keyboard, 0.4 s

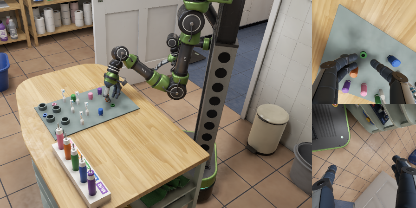R 141 1047 1795, -36 93 4, -92 -37 11, 126, tips 0 -75 146, 12 74 147, -12 74 147. L -167 922 1292, 0 100 0, -50 0 -86, 29, tips 0 24 145, 12 -23 146, -12 -23 147. Base. Camera 1806, 4 59 81, 100 -6 0

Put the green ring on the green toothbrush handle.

L> f11 x4 thumb 0 -2 -1 index 0 1 0 middle 0 1 -1
